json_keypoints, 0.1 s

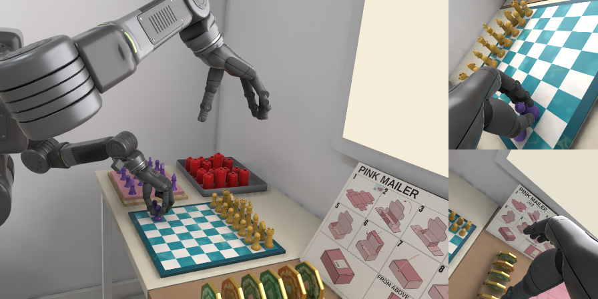R 433 -344 412, 5 0 -100, 100 0 5, 96, tips 15 -12 123, 21 106 124, 4 106 125, -13 107 122, -28 104 102. L 401 25 37, 4 -2 -100, -87 49 -5, 8, tips 15 -34 124, 24 -56 126, 7 -59 126, -10 -42 56, -22 -42 51. Base. Camera 88 -1032 565, 42 86 -28, 91 -42 7
{"right": {"points": [427.1, -344.0, 531.6, 375.1, -343.9, 408.9, 491.0, -343.8, 414.6], "thumb": [15.0, -12.0, 123.1], "index": [21.1, 105.6, 124.2], "middle": [4.0, 106.3, 125.3], "ring": [-12.5, 106.7, 121.6], "little": [-28.1, 104.4, 102.2]}, "left": {"points": [396.2, 27.8, 156.4, 388.8, 31.8, 35.9, 413.2, 18.1, 37.2], "thumb": [15.2, -34.4, 124.3], "index": [24.2, -56.0, 125.6], "middle": [6.8, -58.5, 125.5], "ring": [-10.0, -42.4, 55.9], "little": [-22.0, -41.5, 50.8]}, "base": [0.0, 0.0, 0.000]}

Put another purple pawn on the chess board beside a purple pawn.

{"right": {"points": [427.2, -344.1, 531.6, 375.2, -344.0, 408.9, 491.0, -343.9, 414.6], "thumb": [14.9, -12.0, 123.1]}, "left": {"points": [396.3, 28.0, 157.2, 386.2, 33.3, 36.5, 416.0, 16.6, 38.1], "thumb": [15.3, -30.4, 124.3], "index": [24.2, -60.6, 125.6], "middle": [6.8, -63.1, 125.6], "ring": [-10.1, -42.6, 55.8], "little": [-21.6, -41.5, 50.7]}}
